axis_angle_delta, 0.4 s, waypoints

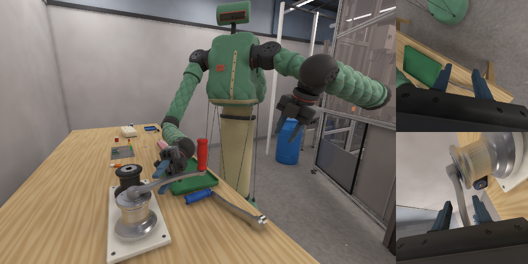R 972 139 134, 95 26 -15, -19 13 -97, 42. L 669 418 240, -22 -30 -93, 40 84 -36, 42. Camera 1308 456 394, -84 -49 -25, -50 87 0

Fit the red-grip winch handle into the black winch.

right position: 0.5 0.1 -0.1; rotation: -0.18 0.98 -0.06 0.1
left position: 0.0 0.0 0.0; rotation: -0.86 0.26 -0.43 0.2
